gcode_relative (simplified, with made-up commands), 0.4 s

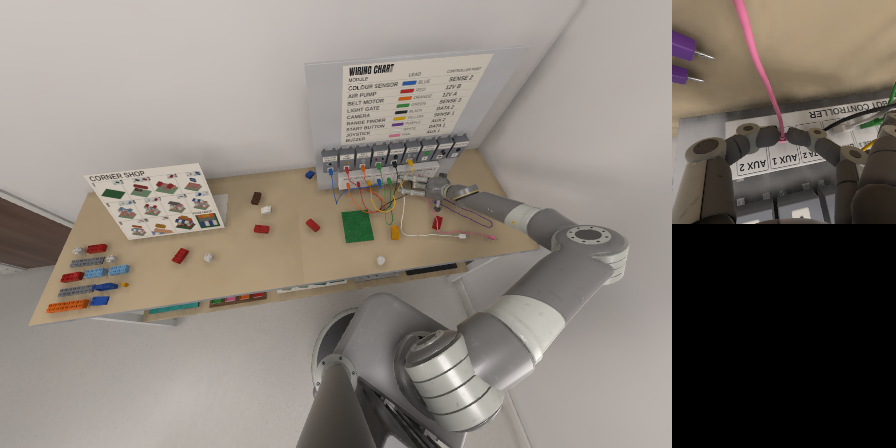R 784 220 68, 46 62 -63, -67 71 21, 7, tips 0 -18 157, 30 125 157, 0 13 159, -30 121 160. Base. Head 33 62. Camera -6 191 922, 39 26 -88, 54 -84 0

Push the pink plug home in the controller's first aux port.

G91 G1 X8.4 Y7.2 Z0.4 A0.0 B0.0 C0.0 S7.2
M100 (thumb) 0.0 1.7 0.3
M100 (index) 0.0 0.7 -1.5
M100 (middle) 0.0 1.0 1.0
M100 (ring) 0.0 0.3 0.1
M100 (base) -0.1 0.0 0.0
